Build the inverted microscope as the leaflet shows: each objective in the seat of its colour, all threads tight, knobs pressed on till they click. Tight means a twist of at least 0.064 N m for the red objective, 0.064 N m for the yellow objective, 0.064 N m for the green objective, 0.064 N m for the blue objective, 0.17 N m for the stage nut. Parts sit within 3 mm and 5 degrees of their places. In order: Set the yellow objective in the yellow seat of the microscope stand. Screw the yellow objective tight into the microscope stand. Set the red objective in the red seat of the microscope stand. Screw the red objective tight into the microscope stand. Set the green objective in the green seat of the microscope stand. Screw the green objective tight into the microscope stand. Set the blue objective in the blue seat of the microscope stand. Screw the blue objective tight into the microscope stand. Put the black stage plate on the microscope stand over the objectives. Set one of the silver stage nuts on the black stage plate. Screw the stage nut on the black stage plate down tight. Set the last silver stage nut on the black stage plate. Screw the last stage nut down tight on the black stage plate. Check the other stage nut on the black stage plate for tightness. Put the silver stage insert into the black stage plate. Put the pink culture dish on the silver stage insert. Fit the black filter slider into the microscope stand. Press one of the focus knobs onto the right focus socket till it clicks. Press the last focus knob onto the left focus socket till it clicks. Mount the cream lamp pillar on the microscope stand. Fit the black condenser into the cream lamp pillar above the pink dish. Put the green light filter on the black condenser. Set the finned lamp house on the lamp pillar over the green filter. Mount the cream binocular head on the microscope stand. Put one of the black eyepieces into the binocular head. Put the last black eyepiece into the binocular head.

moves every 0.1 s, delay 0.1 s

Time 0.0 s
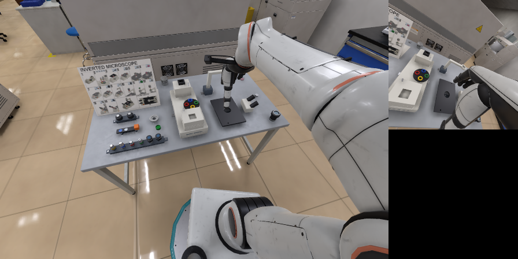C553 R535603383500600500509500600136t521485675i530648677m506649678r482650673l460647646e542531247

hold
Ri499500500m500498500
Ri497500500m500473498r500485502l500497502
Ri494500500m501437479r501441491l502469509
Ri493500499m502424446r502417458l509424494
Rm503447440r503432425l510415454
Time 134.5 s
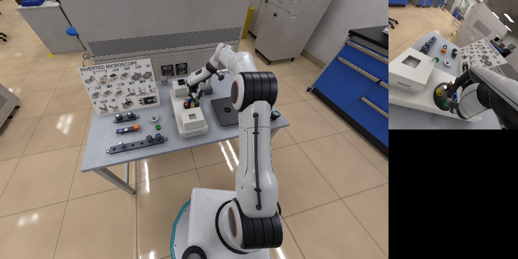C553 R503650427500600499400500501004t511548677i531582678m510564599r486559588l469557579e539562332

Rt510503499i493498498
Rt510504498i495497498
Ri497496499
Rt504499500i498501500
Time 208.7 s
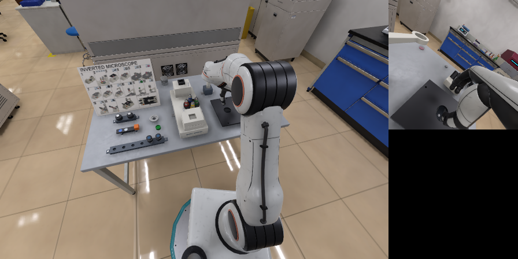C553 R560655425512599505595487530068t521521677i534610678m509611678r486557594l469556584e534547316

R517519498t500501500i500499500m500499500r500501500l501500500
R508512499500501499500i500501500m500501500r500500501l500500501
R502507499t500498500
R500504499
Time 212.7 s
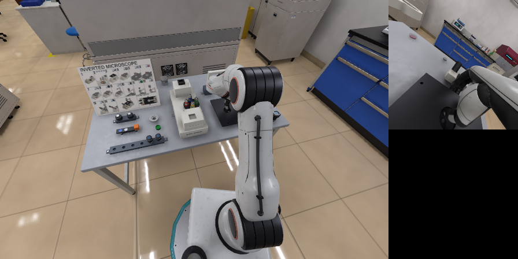C553 R568672425515599504596485524048t521532676i533601678m509601678r486558585l470558577e535555325

R500492499r500501496l500501497
R500485499
R497476500t502534490r499501497l500501497
R493470500
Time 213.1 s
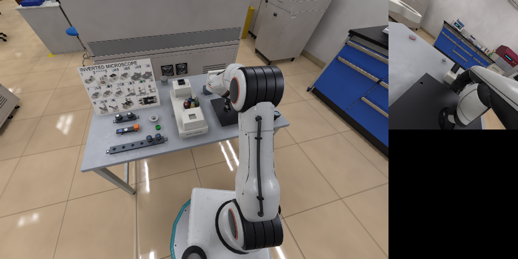C553 R567667425516599504596484524048t522531677i533600678m508600677r486559581l469559573e535553323

R483458500i499484496m500484495r499502499
R474450500
R467445500
R464445500
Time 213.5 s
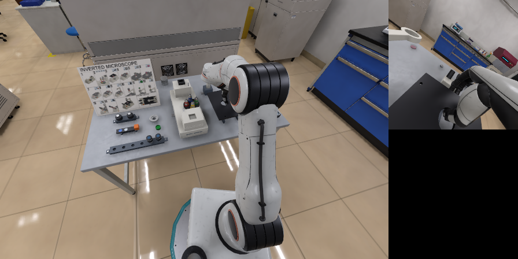C553 R559652425516599504596483524048t522530677i534600677m509600677r486560580l469559572e533550319

R461445500
R459448500
R455457500
R452467500
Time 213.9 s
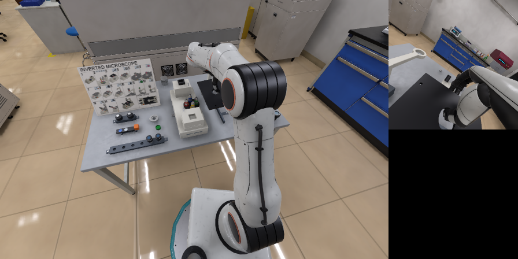C553 R539629426516599505596483524048t522530677i534600677m509600677r485560580l469559572e527547314

R448483500
R444495501
R442505500
R444509500
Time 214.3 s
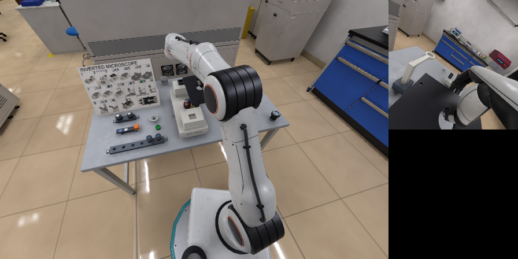C553 R519626426516599504596483524048t521530677i534600677m509600677r485560580l469559572e520551316

R456510499
R470508500
R485506500
R495505499
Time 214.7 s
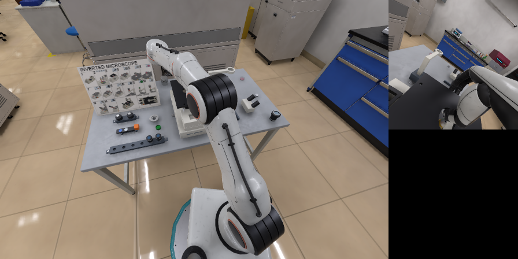C553 R501632426517598504596483524048t522530677i534600677m509600677r485560580l469559572e510559321

R500503499
R500500499
hold
R501496499500499503500
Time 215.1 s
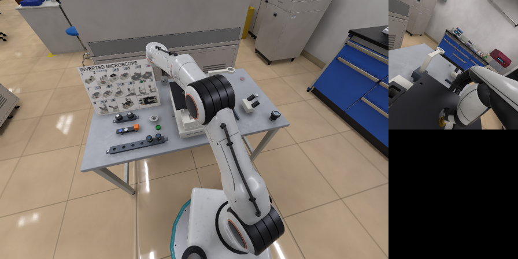C553 R501634426516599504596483524048t521530677i534600677m509600677r485560580l469559572e509560321

hold
hold
hold
R501497499499501503500
R502500499498501504500
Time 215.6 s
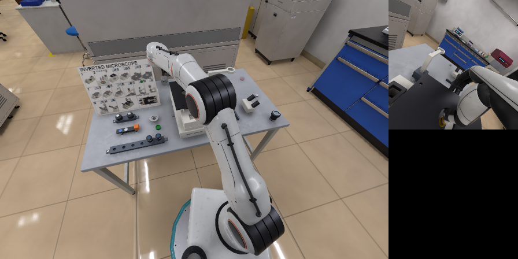C553 R501634426515599504596484524048t521530677i534600677m509600677r485560580l469559572e510559321

R503501499498500505500
R503501500498500505500
R502501499499501505500
R501502499
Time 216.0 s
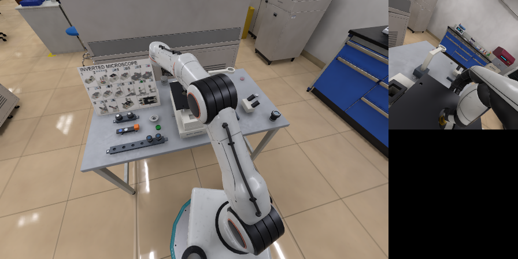C553 R501636426511599501596489524048t521530677i534600677m509600677r485560580l469559572e511559322

R501501499
R501500499
R501501499
R501501499
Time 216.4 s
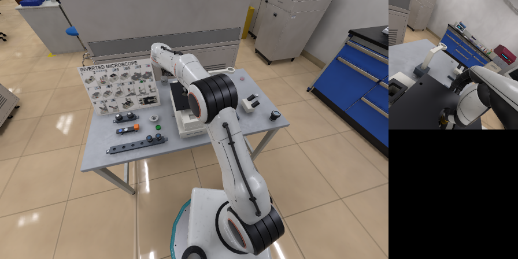C553 R501638426510600501597490523048t522530677i534600677m509600677r485560580l469559572e511559322

R501501499
R501501498
R500501498
R500501499t503536489i498485497m499485496r500501499
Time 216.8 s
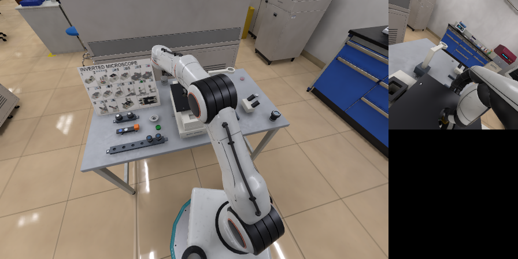C553 R501641426510599502597490523048t521530677i534600677m509600677r485560580l469559572e511560322

R501501499499500502500
R501501499
R501500499
R501500499
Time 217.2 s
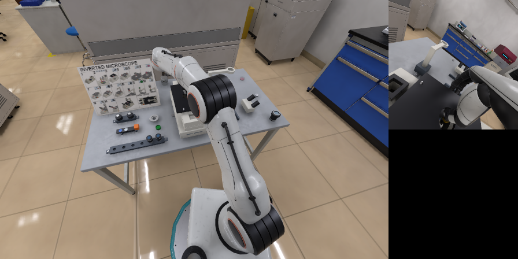C553 R501643426510600501597490524048t522531677i534600678m509601678r486561579l469559572e511560323

R501501499
hold
R501496499
hold
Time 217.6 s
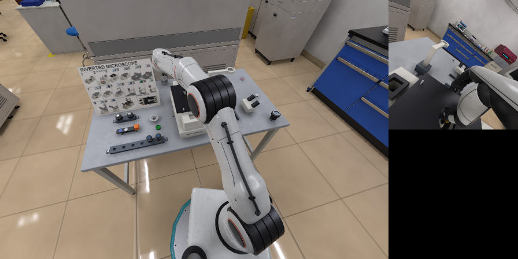C553 R501643426510600501597490524048t522531677i534600678m509601678r486561579l469559572e511561323

hold
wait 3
R501499499500500500500t502529492i498487497m500487496
Rt501511498i499495499m500495499
Rt500499500i500501500m500501500
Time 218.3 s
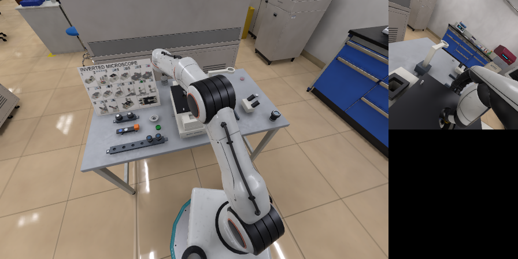C553 R501643426511599501596489524049t521530677i533600678m509600678r486561579l469559572e510561323

Rt500499500
Rt500499500i500502500m500502500
Rt500499500i500502500m500502500
Rt500496500i500505500m500505500r500499501l500499501
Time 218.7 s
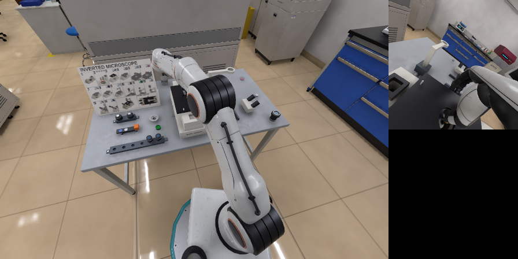C553 R501643426510599501597490524054t521528677i534603678m509603678r486561579l469559572e510561323

Rt500495500i500506500m500505500r500498506l501498505
Rt500497500i500503500r500498505l500498504
Rt500500499m500501500r500498509l501498508
R501498498t500501500l500499505
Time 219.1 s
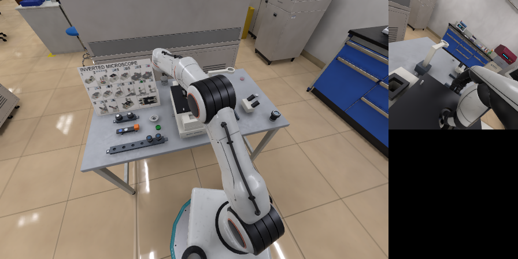C553 R501643426510600501597490524062t521524677i534608678m509608678r486558586l469557578e510561323

R500493498t500501500r500499506l501500504
R499486499l501500502
R499479499r500500503l501500502
R499476499l500500502
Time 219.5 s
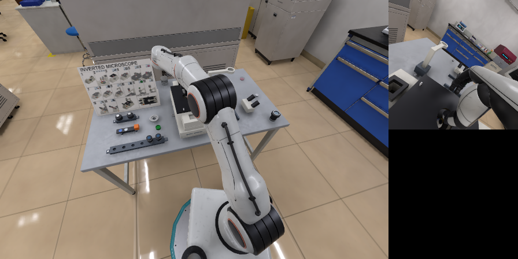C553 R501638426510600501597490524061t521525677i534608678m509608678r486557592l470556582e511560323

R499479499l500499502
R500485499
R501492499
hold
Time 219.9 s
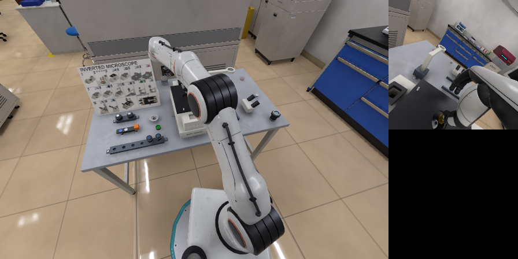C553 R500632426510600501597490524061t521525677i534608678m509608678r486557594l469555584e511559322

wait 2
R501498499t500497501i499505502m499495498
Rt500485502i496518503m498476484
Rt500471501i494529501m499458457
Rt500469499i490532497m500464443
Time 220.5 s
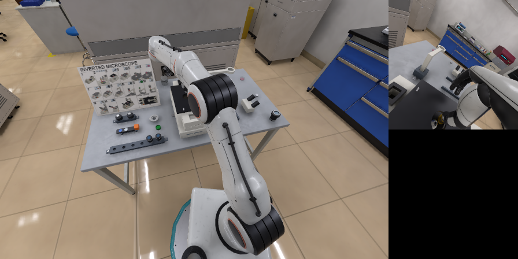C553 R500632426510600501597490524069t521515678i531621681m507589667r486557594l469555584e511559322

Rt500476497i492521496m502482451
Rt500488497i495510497m501495477
Rm501498491
Rm500501495
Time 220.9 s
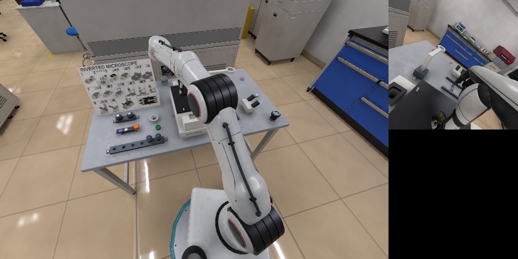C553 R500632426510600501597490524098t521485675i522648676m509561610r486557594l469555584e511559322

Rt500499500m500501496
hold
hold
hold
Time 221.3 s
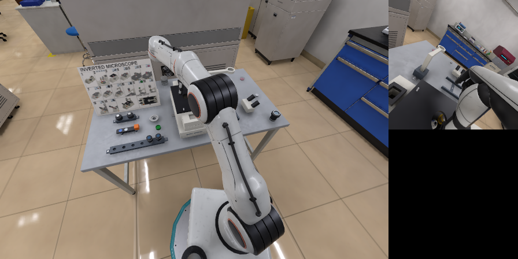C553 R500632426510600501597490524099t521484675i522648676m509562606r486557594l469555584e511559322

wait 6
R507494501t500510502i500488502
R515489504t500516502i500483502
R530489509501499501500t500515501i500485501
R543493513500498501500t500510500i500489500
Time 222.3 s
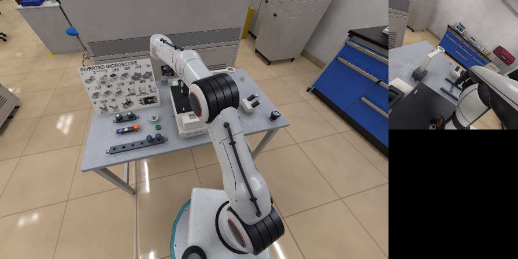C553 R505629428510600501597490524079t521497677i522633678m509562606r486557594l469555584e514557322

R554498516500496501500t500509500i500489500
R559502519500494501500t500511500i500489500
R562504519501493501500t500510500i500489500
R563506519501491501500t500509500i500489500
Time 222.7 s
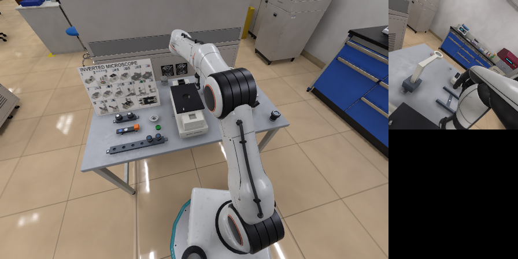C553 R528629436508600501595492531059t521510677i522619678m509562606r486557594l469555584e525554322

R562508519501490502500t500509500i500489500
R562510519501490502500t500509500i500488500
R562511519501491501500t500509500i500488500
R560513519501491501500t500510500i500494500
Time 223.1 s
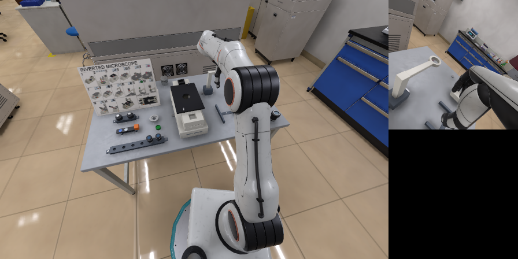C553 R554634444505600500590495544040t522521677i522604678m509562606r486557594l469555584e536554324

R560515519501490502500t500510500i500495500
R561516519502490502500t500500499
R560517519502491501500t500507498i500488498m500500498r500500498l501501499
R560520519501491501500t500503500i499499500m500501500r500500501l501500500
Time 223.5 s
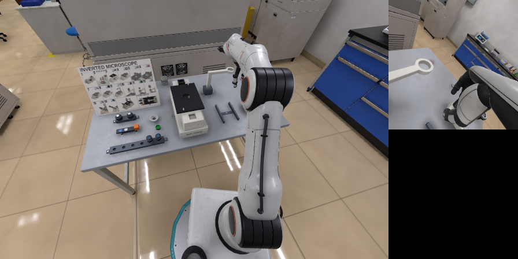C553 R579640453502600500582498557029t521529677i522598678m509561605r486557594l469555584e548559329

R559523518501491501500i499502500m500500501r500500501
R558525518501492501500t500499500i500504500r500500501
R553529517502494501500t500502500i500501500
R547533515502495500500
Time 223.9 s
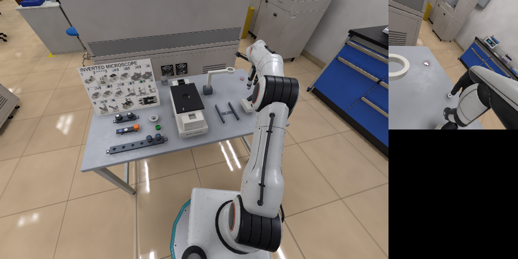C553 R604651461499600499574501567025t522533676i522597678m509562606r486557594l470555584e560573337

R534532511
R520527507
R509519503
R503513501
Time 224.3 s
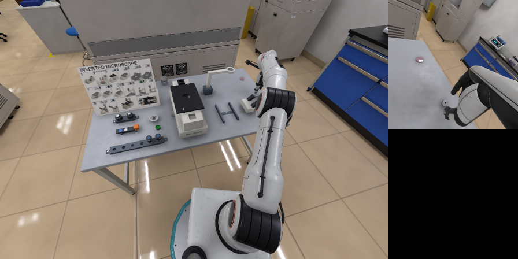C553 R616664465499600499572501569023t522535677i522597678m509562606r486557594l470555584e566584341

R499507500501500500500
R499503500
R500500499
hold
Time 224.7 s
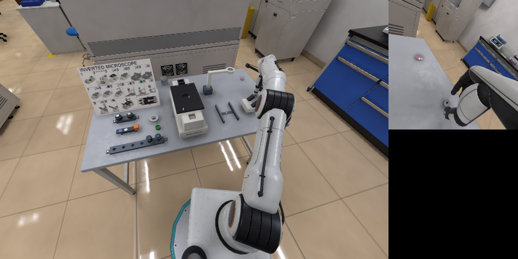C553 R617667466499600500572501569023t522535677i522597678m509562606r486557594l470555584e566585342

hold
hold
hold
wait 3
R499507499500499499500
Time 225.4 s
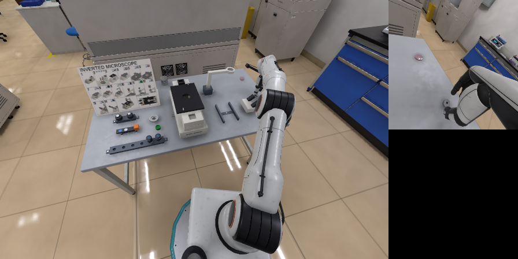C553 R617667465499600500572501569023t522535677i522597678m509562606r486557594l470555584e566585342

R498514499
R498517499
R499513499
R500507499
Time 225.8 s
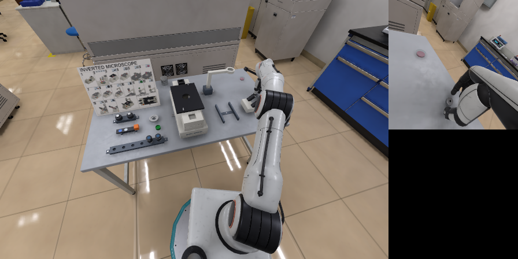C553 R616673465500600500571500570023t522535677i522597678m509562606r486557594l470555584e566586342

hold
hold
Rt500503500i500497500
Rt500505500i500495500
Ri500495500
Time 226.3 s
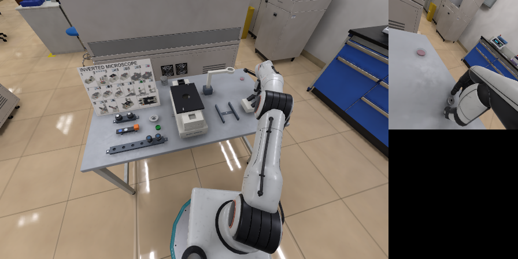C553 R617674465500600500571500570019t522538677i522595678m509561606r486557594l470555584e566586342

Rt500504500i500495500
Rt500504500i500495500
Rt500504500i500494500
Rt499504500i500494500
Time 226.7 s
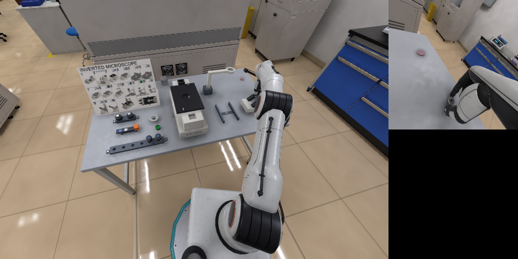C553 R617674465500600500571500570011t522543677i522588678m509561606r486557594l470555584e566586342

Rt499504500i500494500
Rt500502499i500497499m500500499
Rt501507498i501493497m500500497r500500497l500501498
Rt502512497i502489496m500499495r500500496l501500496
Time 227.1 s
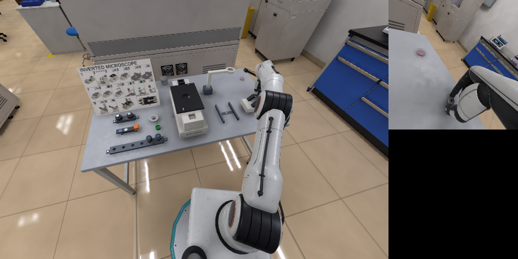C553 R617674466500600500571500570009t521543677i522586679m509562605r486557594l470555584e566586342

Rt502513496i502489496m500500495r500500496l501501496
Ri502489497m500500495r500500496l501501496
Rm500500495r500500496l501501496
Ri501488497m500500496r500501496
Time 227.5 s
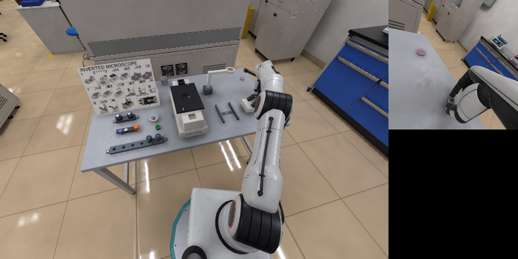C553 R617674465500600500571500570007t521545676i523585678m509562598r486557588l470557578e566586342

Rt501511497m500500496r500501496l500501497
Rm500500496r499501496l500501497
R499497499i502488496m500500496r499501496l500501497
R498490498t502512497m500500496r499501497l500501497
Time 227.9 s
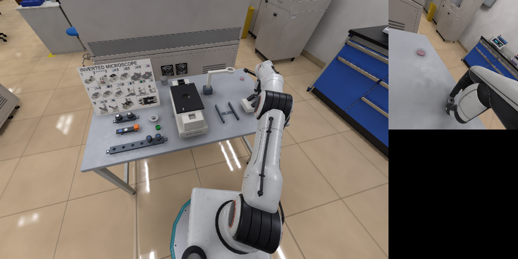C553 R616674465500600500571500570007t521545676i522585678m509562593r486558583l470558574e566586342

R495481497
R484470494500501500500m500502498r500502498l500501499
R471463490500502500500
R458462488499505500500
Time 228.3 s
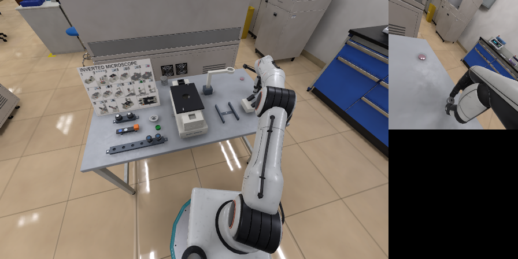C553 R610663463500600501572499569008t522545676i522585678m509564590r486560580l469559573e562577339

R448464487499507500500m500501499r500502499
R443469489499510500500
R440471490499512500500
R439475489498513500500
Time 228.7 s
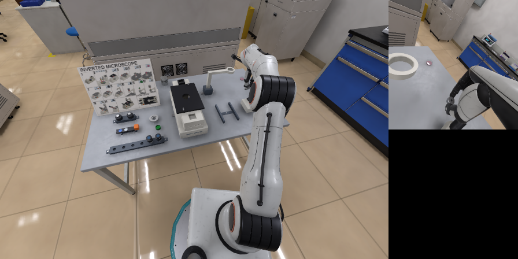C553 R587649459500600502581499558009t522545676i522585678m509565589r486561579l469559572e550565334

R438476486498513500500
R440479482498513500500
R440480478498513501500
R442483472498513501500
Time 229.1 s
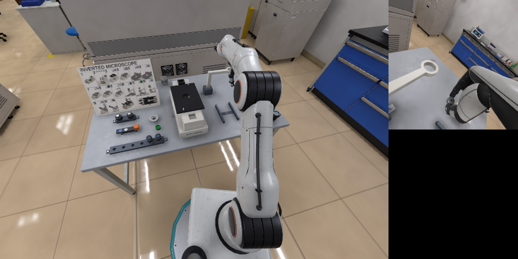C553 R561640452500600502591499541009t522545676i522585678m509565589r486561579l469559572e538560330

R444484467498512500500
R446486463498512500500
R448487461498511501500
R449488458498511501500
